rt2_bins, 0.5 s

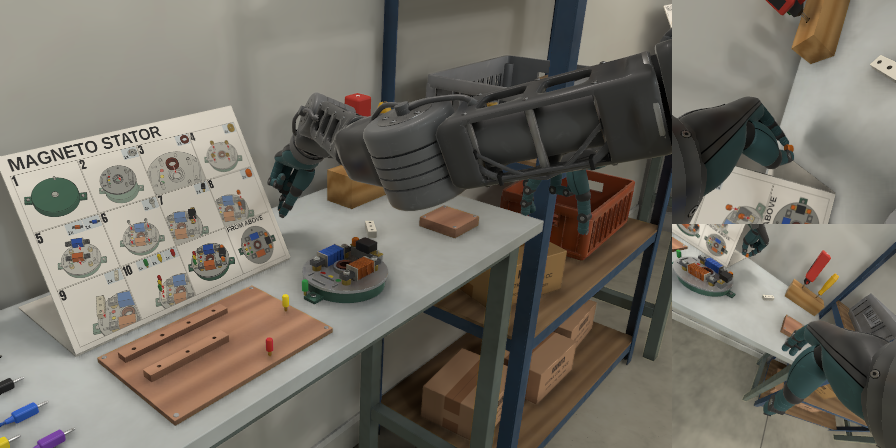R 384 -30 109, 0 0 -100, 100 0 0, 86, tips 15 -4 125, 24 97 125, 6 98 125, -10 40 66. L 762 245 72, 18 34 -93, -89 46 0, 2, tips 15 -35 125, 16 -59 125, 7 -44 71, -10 -40 63. Base. Camera -139 861 529, 70 -58 -41, -63 -77 1

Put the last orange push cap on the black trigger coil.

0 128 128 128 128 128 128 26 128 128 128 128 128 128 128 128 128 128 128 128 71 115 148 128 129 60 255 128 128 128 128 128 128 128 128 128 128 128 128 128 128 128
